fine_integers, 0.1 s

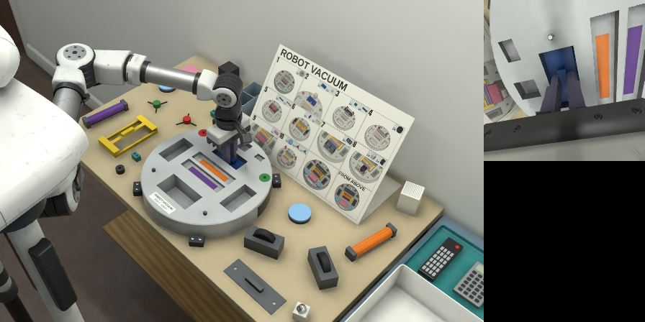R 702 -86 858, 0 -1 -100, -99 14 0, 11. Base. Camera -98 -742 1906, 55 42 -72, 61 -79 0
70153,-8624,85787,20539,-23730,69,1143,0,0,0

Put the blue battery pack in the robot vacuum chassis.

70152,-8626,85788,20539,-23730,68,2643,-19,13,0
